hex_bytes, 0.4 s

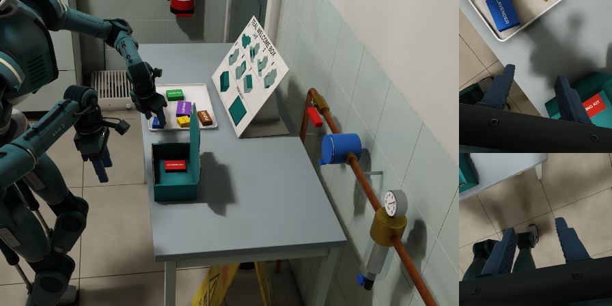R -242 923 1115, 21 98 0, 1 0 -100, 50. L -162 1062 1558, 21 94 26, 80 -1 -60, 52. Base. Camera 1948, 5 60 80, 100 -7 0

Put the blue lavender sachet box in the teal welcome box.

8008008008008008008B39E06489CF9F78022A486E800800800
